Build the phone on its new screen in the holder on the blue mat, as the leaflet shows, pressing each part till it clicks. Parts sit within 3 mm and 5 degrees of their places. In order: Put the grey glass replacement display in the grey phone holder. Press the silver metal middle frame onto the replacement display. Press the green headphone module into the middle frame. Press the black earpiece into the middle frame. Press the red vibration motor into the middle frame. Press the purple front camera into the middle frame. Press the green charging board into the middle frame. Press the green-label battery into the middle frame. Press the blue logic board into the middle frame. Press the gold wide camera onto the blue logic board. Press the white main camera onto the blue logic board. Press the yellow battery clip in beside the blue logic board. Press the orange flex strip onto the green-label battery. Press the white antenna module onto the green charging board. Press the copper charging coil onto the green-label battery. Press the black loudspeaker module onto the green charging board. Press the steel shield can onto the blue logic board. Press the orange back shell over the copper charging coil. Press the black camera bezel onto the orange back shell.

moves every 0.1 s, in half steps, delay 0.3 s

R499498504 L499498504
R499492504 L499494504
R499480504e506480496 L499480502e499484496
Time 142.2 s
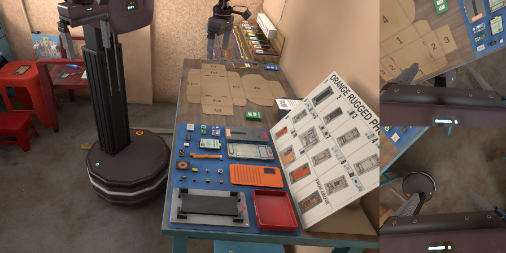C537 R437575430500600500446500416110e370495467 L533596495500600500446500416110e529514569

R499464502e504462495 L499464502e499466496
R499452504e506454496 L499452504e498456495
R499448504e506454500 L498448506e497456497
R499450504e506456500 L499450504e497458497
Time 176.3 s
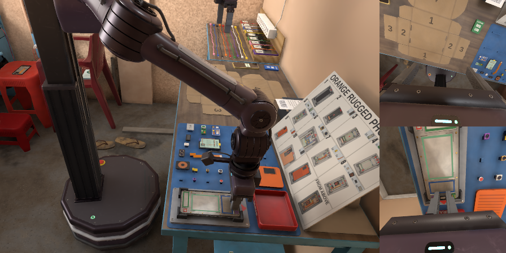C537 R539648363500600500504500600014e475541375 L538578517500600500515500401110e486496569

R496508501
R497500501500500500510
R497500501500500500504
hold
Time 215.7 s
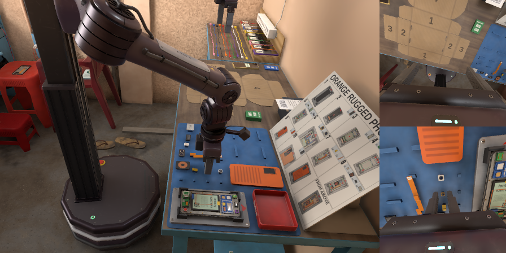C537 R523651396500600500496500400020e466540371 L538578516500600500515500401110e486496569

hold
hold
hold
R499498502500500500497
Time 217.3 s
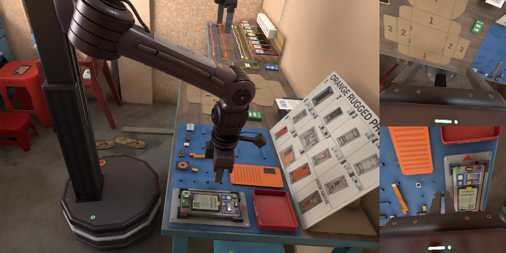C537 R529642377500600501496501400008e464538370 L538578516500600500515500401110e486496569

R499510496
hold
hold
hold
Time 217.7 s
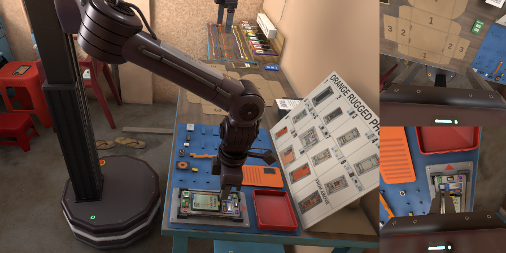C537 R532645368499600501496501400008e467540371 L538578516500600500515500401110e486496569

R497502501
R497506503
R497506503
R497506503
R497506503
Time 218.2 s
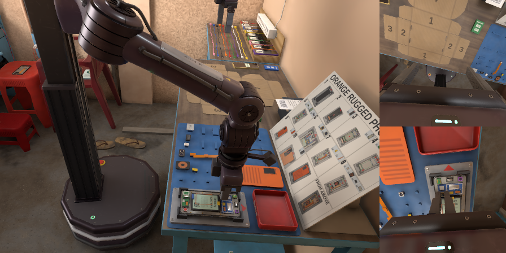C537 R532646368500600500496500400008e467540371 L538578516500600500515500401110e486496569

R497508501
R497512501
R497514501
R496514501
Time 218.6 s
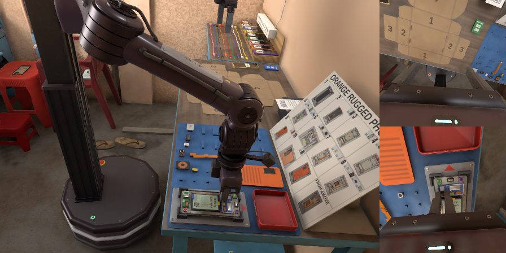C537 R532647368500600500496500400008e467541371 L538578517500600500515500401110e486496569

hold
hold
R496506501
R497500501500500500506
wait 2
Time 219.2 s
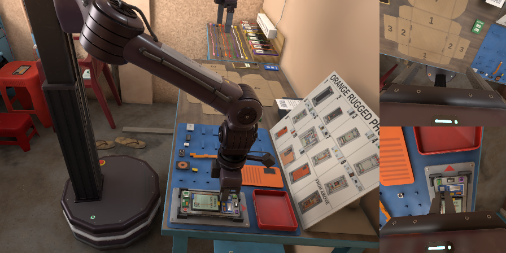C537 R532647368500600500496500400008e468541372 L538578517500600500515500401110e486496568

hold
R496496501
R496486501
R497476508498500499509
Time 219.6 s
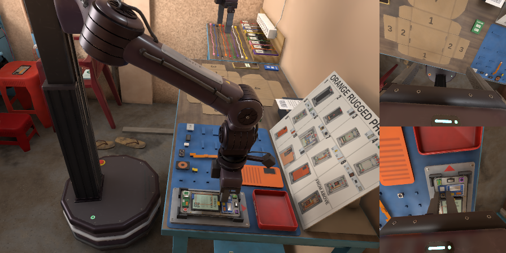C537 R532648368500600501496501400014e467541371 L538578516500600500515500401110e486496569

R500476534
R500482564500500500500
R501488592
R501496604
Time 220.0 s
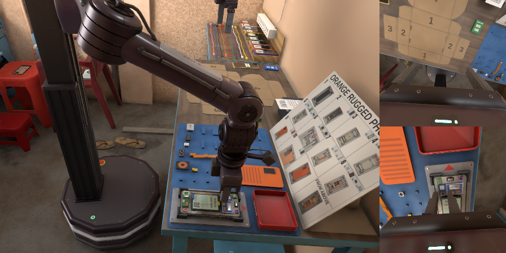C537 R532645369500600500496500400023e466540371 L538578516500600500515500401110e486496569

R499512591
R500522566e530516517
R500524536e524514515
R500522513e517510511
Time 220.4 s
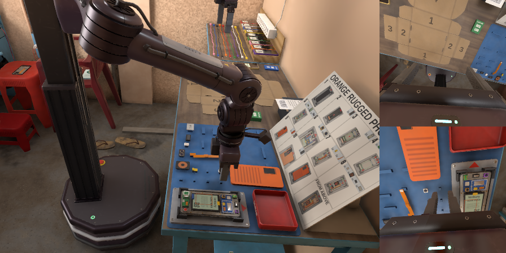C537 R533643387500600500496500400023e468540371 L538578517500600500515500401110e486496569

R497514503
R497502501
hold
hold
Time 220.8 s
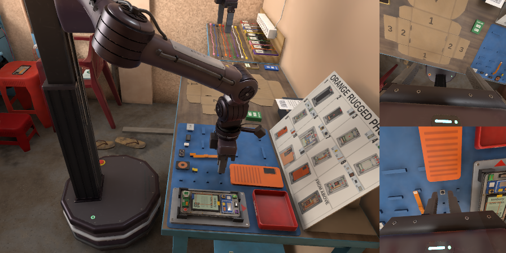C537 R533649396500600500496500400023e472543374 L538578516500600500515500401110e486496569

R497504501
R498512499
R497510501500498500500
R497504501500498500485
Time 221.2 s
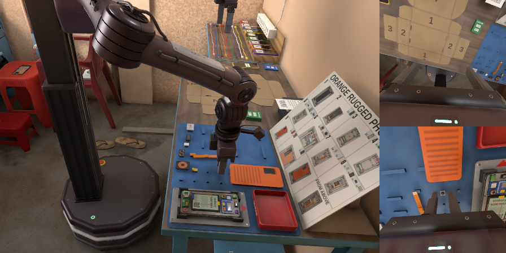C537 R533649396500600500496500400023e472543374 L538578516500600500515500401110e486496569

hold
hold
hold
hold
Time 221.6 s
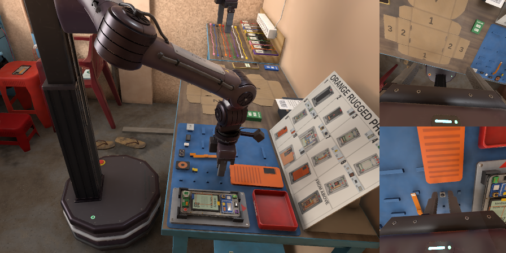C537 R533651396500600500497500400023e472544374 L538578516500600500515500401110e486496569

R499498502
R499496502
R497486501500500500496
R497474497500500500504
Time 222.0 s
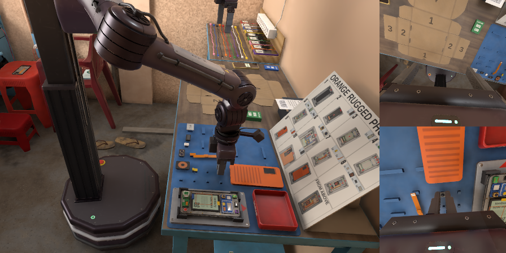C537 R533651396500600500497500400011e472544374 L538578516500600500515500401110e486496569

R500460481
R501454456
R504468423500502500500
R506488400
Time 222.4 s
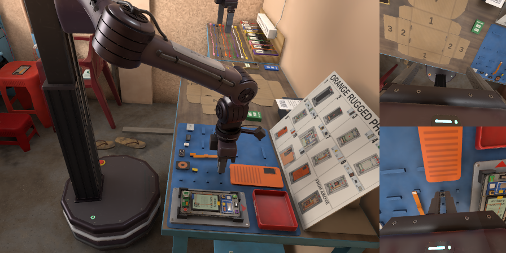C537 R533648395500600500497500400011e472543374 L538578516500600500515500401110e486496569

R507500405
R506504425
R502508458
R500514483
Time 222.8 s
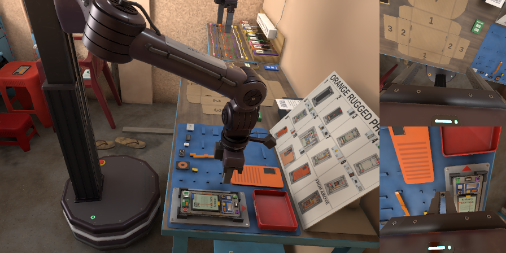C537 R535642377500600501496501400011e468540372 L538578516500600500515500401110e486496569

hold
R497502501
hold
R497498501
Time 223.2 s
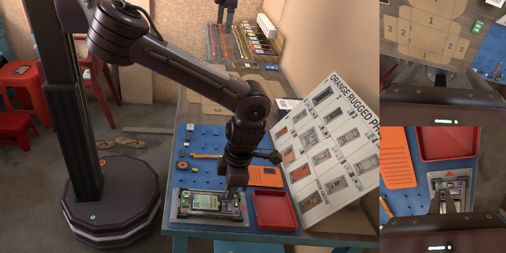C537 R536645368500600500496500400011e469541372 L538578516500600500515500401110e486496569

hold
R497502503
R496506505
R497506503
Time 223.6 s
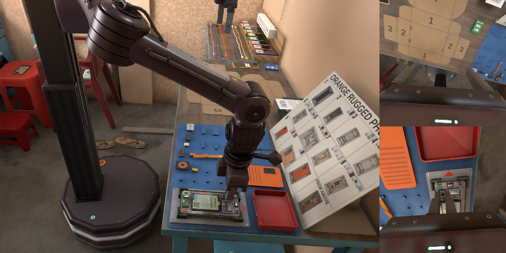C537 R536645368500600500496500400011e470541372 L538578516500600500515500401110e486496569

R497506501
R497506501
R496508501
R496512501
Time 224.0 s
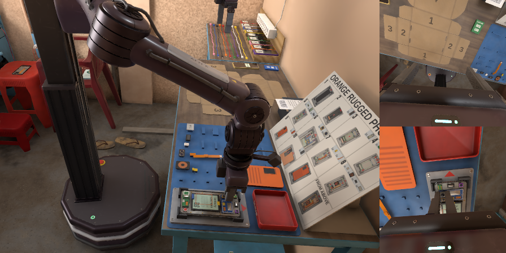C537 R536647368500600500496500400011e470542373 L538578516500600500515500401110e486496569

R496514501
hold
hold
R497506501
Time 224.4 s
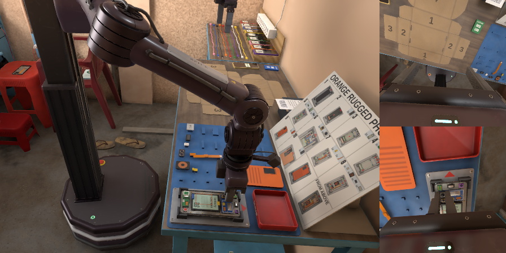C537 R536647368500600500496500400011e470542373 L538578517500600500515500401110e486496569

R497500501500498500510
R497498501500498500506
hold
hold
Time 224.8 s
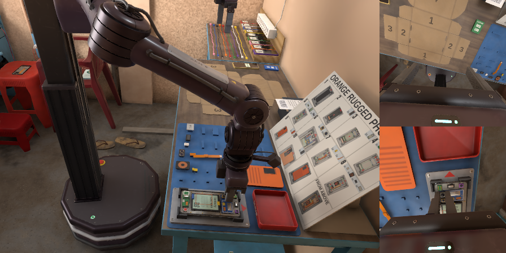C537 R536647368500600500496500400011e470542373 L538578517500600500515500401110e486496568

R495494502
R495484502
R494476504500500500504
R481476523
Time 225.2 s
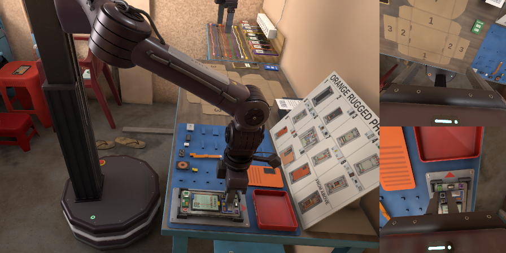C537 R536648368500600500497500400017e470542373 L538578516500600500515500401110e486496569

R465480545
R444488567
R432494584500502500500
R431498586
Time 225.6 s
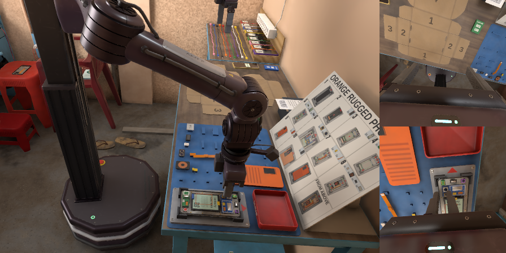C537 R533643372500600500497500400019e468540371 L538578516500600500515500401110e486496569

R436502579
R451514561
R465524543
R481526523
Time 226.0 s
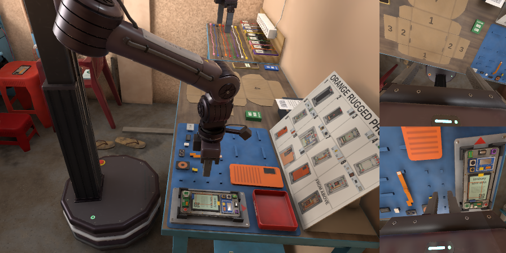C537 R519643389500600500496500400021e459536368 L538578517500600500515500401110e486496569

R491522507
R497512501
hold
hold
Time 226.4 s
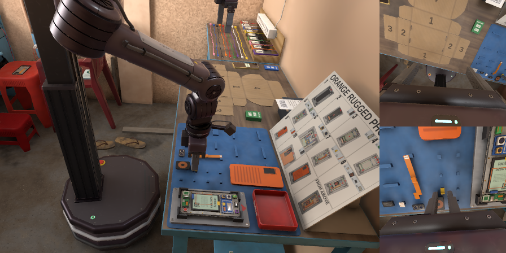C537 R513648397500600500496500400021e458536368 L538578516500600500515500401110e486496569

R497504501
R497512501
R499510502
R499506502500500500486
hold
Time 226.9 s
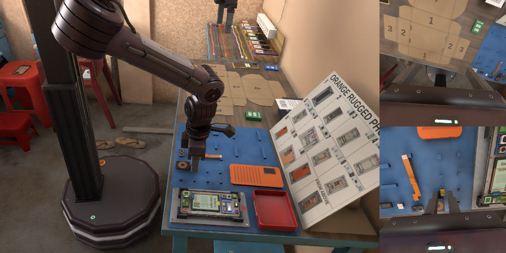C537 R513649397500600500496500400021e459537368 L538578516500600500515500401110e486496569

hold
hold
hold
R497498501
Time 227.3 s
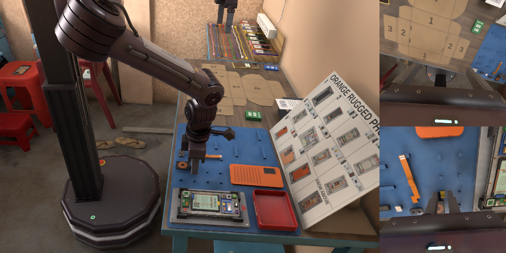C537 R513651397500600500496500400021e460538368 L538578516500600500515500401110e486496569

R497496501498500499496
R497486501
R498474499
R505460485
R517454466
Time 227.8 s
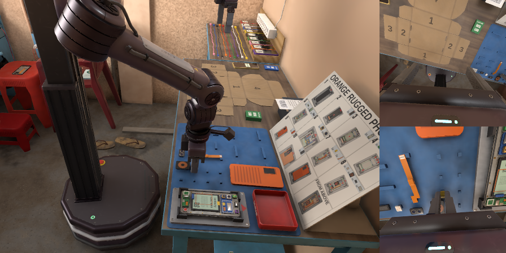C537 R513651397500600500496500400009e460538368 L538578516500600500515500401110e486496569

R534468434
R546486408
R550496401
R548498407
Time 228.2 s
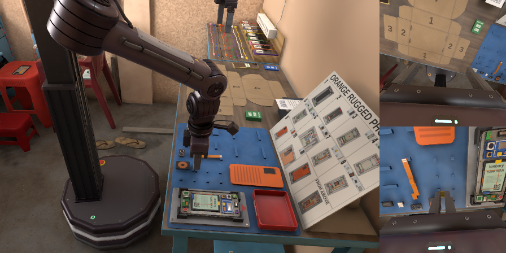C537 R515644393500600500496500400009e457535367 L538578517500600500515500401110e486496569

R538500424e532512511
R527502444
R516508467
R503516486
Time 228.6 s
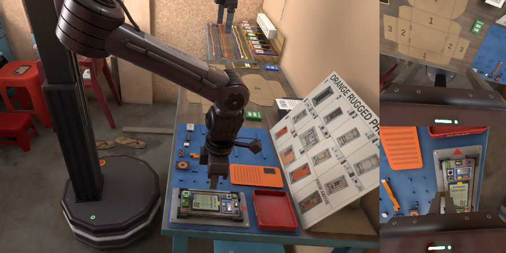C537 R526642372500600500496500400009e461537368 L539578516500600500515500401110e486496569

R499512497
hold
hold
hold
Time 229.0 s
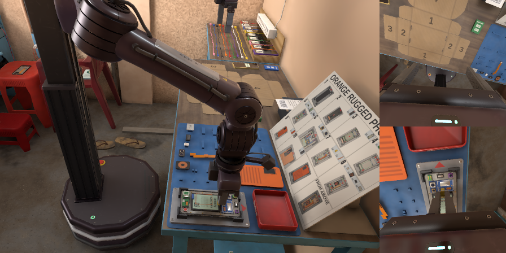C537 R530645363500600500496500400009e465539370 L538578517500600500515500401110e486496569

R499502502
R499506502
R497506503
R497506503
R497506501
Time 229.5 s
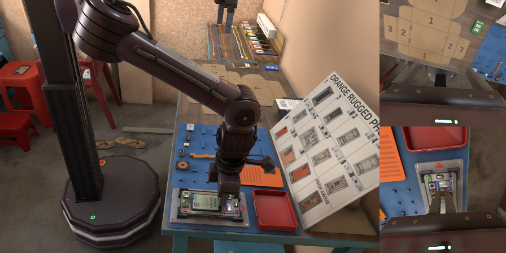C537 R530646363500600500496500400009e465539370 L538578516500600500515500401110e486496569

R497508501
R497512501
R497516501
R497516501
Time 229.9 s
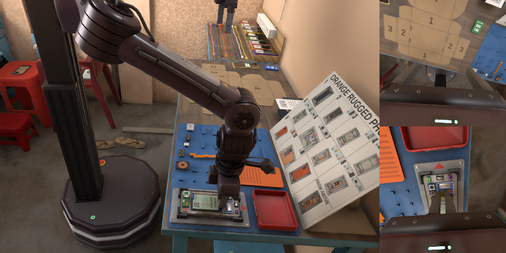C537 R530647363500600500496500400009e466540371 L538578517500600500515500401110e486496569

hold
hold
R497508501
R497500501500498500510
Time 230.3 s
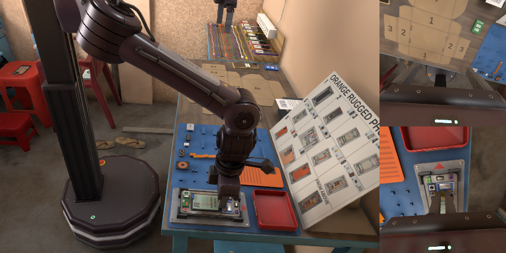C537 R530647363500600500496500400009e467540371 L538578517500600500515500401110e486496568

R497498503500500500504
R497496503501500498500
R497486503
R497476509501500498507
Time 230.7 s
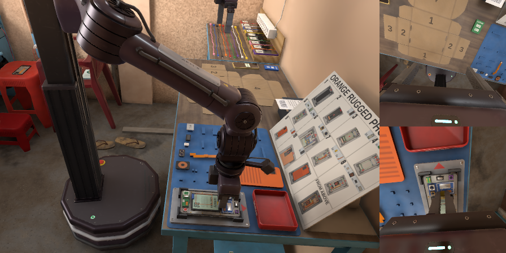C537 R530647363499600500496500400009e467540371 L538578516500600500515500401110e486496568

R494472528498500499500
R489474554498498499500
R485484584500496500500
R483494607500496500500
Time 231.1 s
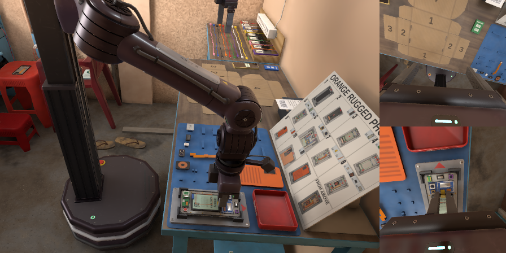C537 R530645363500600500496500400013e465539370 L538578516500600500515500401110e486496569

R481498617500496500500
R481500618500494500500
R481500612500494500500
R481502600502496501500
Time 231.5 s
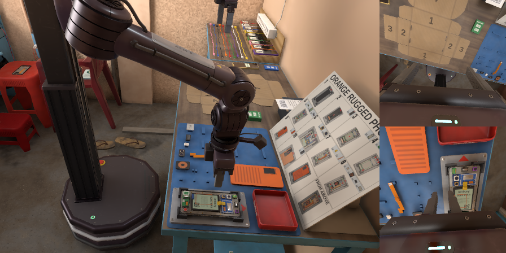C537 R528642381500600500498500400023e463537369 L538578516500600500515500401110e486496569

R485514577502496501500e531516515
R489526554500496500500
R496526530
R497524509500498500500
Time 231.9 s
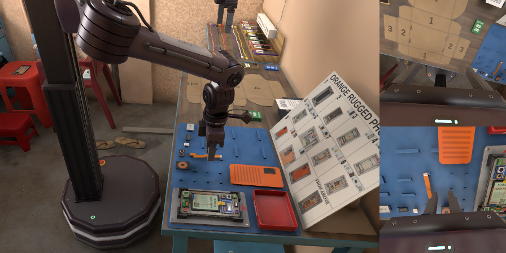C537 R524642405500600500502500400023e467540371 L538578517500600500515500401110e486496569

R497512501
hold
hold
hold
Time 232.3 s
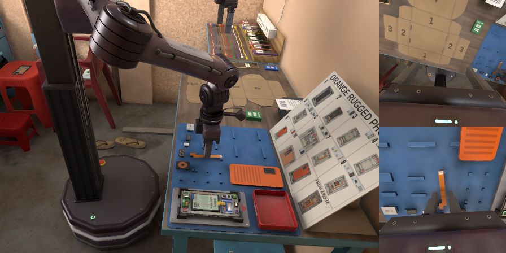C537 R523648412500600500504500400023e471543373 L538578516500600500515500401110e486496569

R497506501
R498514499
R497512501
R499504502500500500485
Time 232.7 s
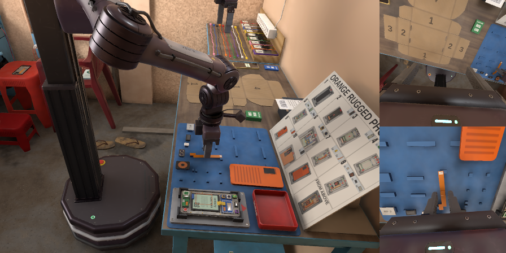C537 R523649412500600500505500400023e471543373 L538578516500600500515500401110e486496569

R499500502
hold
hold
hold
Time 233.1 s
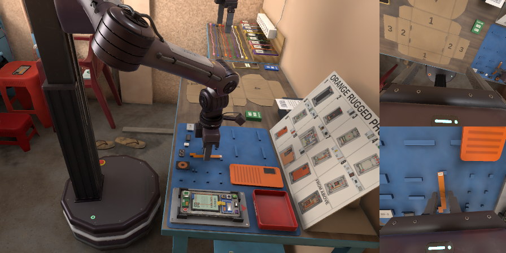C537 R523651412500600500505500400023e471544374 L538578516500600500515500401110e486496569

R497498501500500500495
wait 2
R497496501
R497486501
R499474497
R498460482
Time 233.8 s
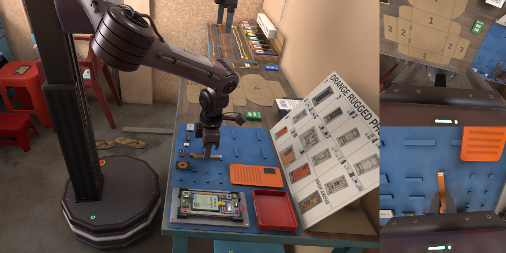C537 R523651412500600500505500400011e471544374 L538578516500600500515500401110e486496569

R495452462500502500500
R491464425500504500500
R490482392500506500500
R491494378
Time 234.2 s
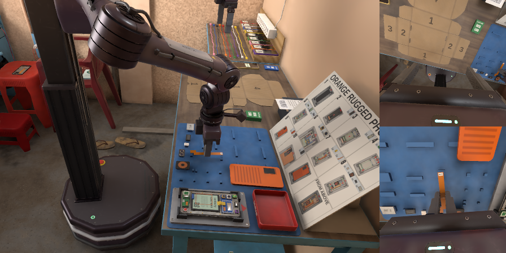C537 R523646410500600500505500400011e469542372 L538578517500600500515500401110e486496569

R491498378500504500500
R491498384498506499500
R490498392498506499500
R491502412500504500500
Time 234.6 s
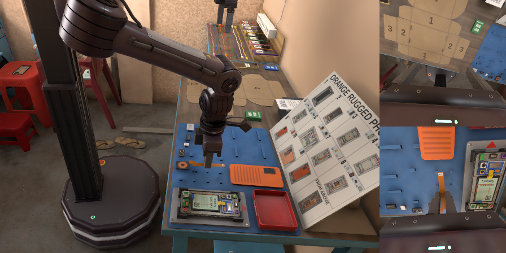C537 R521641389500600500501500400011e460536368 L538578516500600500515500401110e486496569

R492506433500504500500
R495514462
R497520486
R498512499
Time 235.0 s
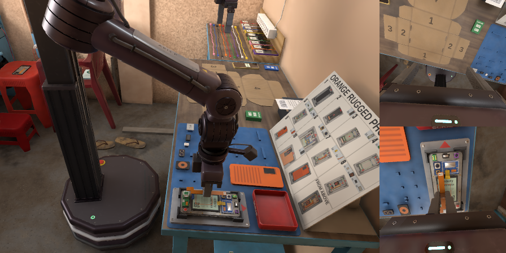C537 R520642365500600501498501400011e456534367 L538578516500600500515500401110e486496569

hold
hold
R497498501
hold
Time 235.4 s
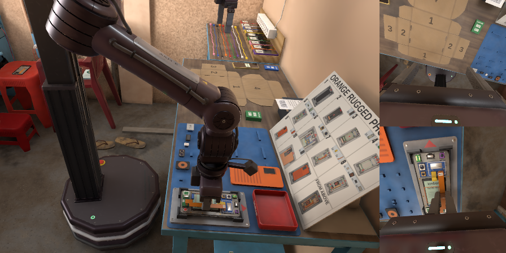C537 R519645360500600500496500400011e457535367 L538578516500600500515500401110e486496569

R497502501
R499506502
R499506502
R497506501
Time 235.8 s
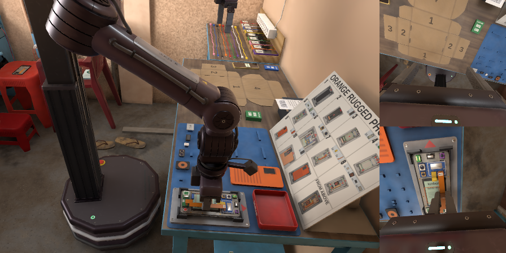C537 R519645360500600500496500400011e457535367 L538578516500600500515500401110e486496569

R497506501
R497508501
R497512501
R497514501
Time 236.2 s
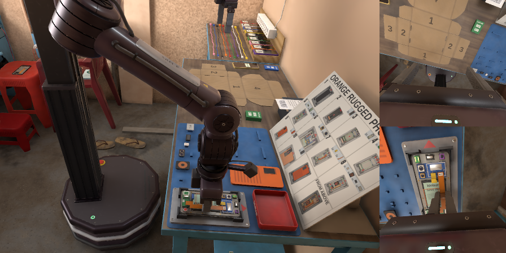C537 R520647360500600500496500400011e458536368 L538578517500600500515500401110e486496569

hold
R497514501500500500500
hold
hold
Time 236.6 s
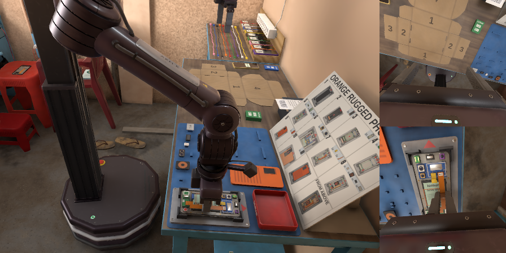C537 R520647360500600500496500400011e458536368 L538578517500600500515500401110e486496569

R497506501
R497500501500500500510
R497500501500500500506
hold
hold
